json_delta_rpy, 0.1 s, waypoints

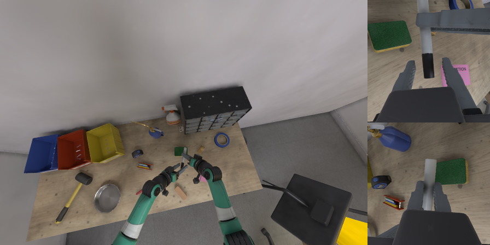R 342 1 1062, 40 52 -76, -6 -81 -59, 14. L 279 14 1051, 44 -51 -73, -17 -85 50, 42. Base. Camera 256 3 1832, 36 2 -93, 6 -100 0

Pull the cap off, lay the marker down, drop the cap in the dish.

{"right": {"position": {"x": 0.1, "y": 0.0, "z": 0.1}, "grip": 0.00}, "left": {"position": {"x": -0.1, "y": 0.3, "z": 0.2}, "rotation": {"roll": 0.9, "pitch": 0.0, "yaw": 0.4}, "grip": 0.03}}
